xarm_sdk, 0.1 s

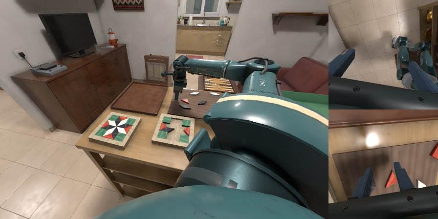R 416 -578 72, 16 -16 -97, 55 -80 23, 43. L 261 402 379, 0 0 -100, 0 -100 0, 110. Base. Head -50 40. Camera 84 -65 468, 49 -59 -64, -77 -64 0
right.set_servo_cartesian([415.6, -577.8, 72.4, 166.9, -2.2, 35.1])
right.set_gripper_position(333)
left.set_servo_cartesian([261.3, 401.6, 379.2, 179.9, 0.0, 0.0])
left.set_gripper_position(850)
base.move(0.0, 0.0, 0.0)
head.move(-50.1, 40.1)

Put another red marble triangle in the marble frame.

right.set_servo_cartesian([439.8, -627.0, 72.2, 163.4, -1.9, 36.7])
left.set_servo_cartesian([261.6, 401.6, 379.1, 179.9, 0.0, 0.0])
base.move(-0.2, 0.0, 0.0)
